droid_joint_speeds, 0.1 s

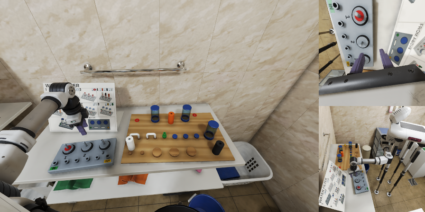R joints -104 97 88 82 84 94 72, 502 525 953, -1 0 -100, 77 64 -1, 44. Torso joints 629. Base. Head 20 39. Camera 250 29 1432, 73 27 -63, 34 -94 0

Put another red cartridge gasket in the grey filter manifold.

[0.28, 0.02, 0.02, 0.23, -0.07, -0.03, -0.97, 0.60, -0.004, 0.000, 0.000, 0.00, 0.00, 0.00]
